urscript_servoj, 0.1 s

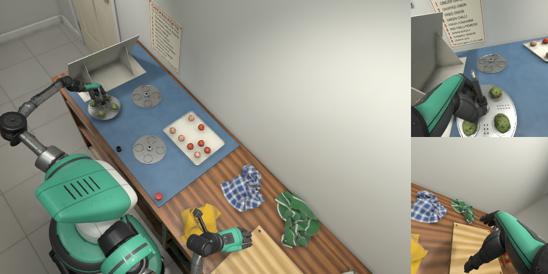R joints 107 98 -49 134 -101 98 -127, 378 -387 304, 21 -11 -97, 88 -41 24, 96, tips 15 -12 123, 21 106 124, 4 106 125, -13 107 122, -28 104 102. L joints 65 115 -71 89 142 -47 -20, 392 593 91, 12 -42 -90, -96 -26 -1, 10, tips 15 -28 124, 17 -61 125, 7 -45 63, -10 -43 56, -22 -41 51. Torso joints 204. Base. Camera 67 -382 1354, 42 31 -85, 74 -66 13
servoj([1.8619, 1.7161, -0.8586, 2.3359, -1.7702, 1.7086, -2.2154]) # right
rq_move(0) # right
set_thumb([0.015, -0.012, 0.123]) # right
set_index([0.021, 0.106, 0.124]) # right
set_middle([0.004, 0.106, 0.125]) # right
set_ring([-0.013, 0.107, 0.122]) # right
set_little([-0.028, 0.104, 0.102]) # right
servoj([1.1343, 2.0060, -1.2360, 1.5525, 2.4829, -0.8216, -0.3468]) # left
rq_move(229) # left
set_thumb([0.015, -0.028, 0.124]) # left
set_index([0.017, -0.061, 0.125]) # left
set_middle([0.007, -0.045, 0.063]) # left
set_ring([-0.010, -0.043, 0.056]) # left
set_little([-0.022, -0.041, 0.051]) # left
set_torso([0.204])
set_base([0.000, 0.000, 0.0000])

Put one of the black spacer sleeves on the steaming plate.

servoj([1.1385, 1.9999, -1.2590, 1.5539, 2.4877, -0.8030, -0.3609]) # left
rq_move(255) # left
set_thumb([0.015, -0.030, 0.124]) # left
set_index([0.016, -0.060, 0.125]) # left
set_ring([-0.010, -0.044, 0.056]) # left
set_little([-0.021, -0.041, 0.051]) # left
set_base([0.000, 0.000, 0.0001])
